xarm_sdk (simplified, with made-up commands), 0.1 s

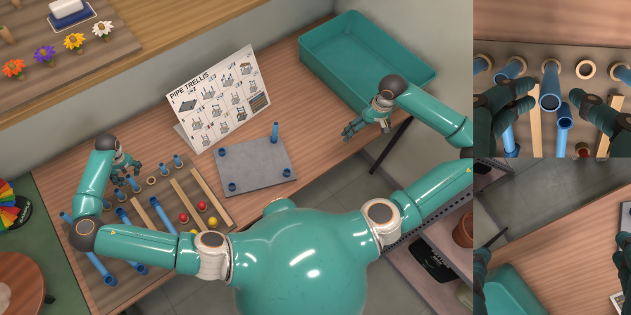R 375 -342 1099, 0 0 -100, 0 100 0, 126, tips 0 -75 146, 12 74 147, -12 74 147. L 433 511 954, 0 0 -100, 41 -91 -1, 35, tips 0 27 146, 12 -26 147, -12 -25 147. Base. Camera -183 181 2093, 48 -6 -88, -17 -98 -3
right.set_servo_cartesian([375.3, -341.5, 1098.6, 179.8, 0.1, -179.9])
right.set_gripper_position(850)
right.move_thumb(0.0, -74.9, 145.6)
right.move_index(11.5, 73.6, 146.7)
right.move_middle(-11.5, 73.6, 146.7)
left.set_servo_cartesian([432.5, 511.3, 953.9, -179.7, 0.1, 24.5])
left.set_gripper_position(236)
left.move_thumb(0.0, 26.6, 145.6)
left.move_index(11.5, -25.8, 146.9)
left.move_middle(-11.5, -25.4, 146.9)
base.move(0.0, 0.0, 0.0)

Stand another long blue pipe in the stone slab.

right.set_servo_cartesian([375.3, -341.7, 1098.8, 179.8, 0.1, -179.9])
left.set_servo_cartesian([432.5, 511.2, 949.4, -179.7, 0.1, 24.5])
left.set_gripper_position(232)
left.move_thumb(0.0, 26.5, 145.6)
left.move_middle(-11.5, -25.3, 147.0)
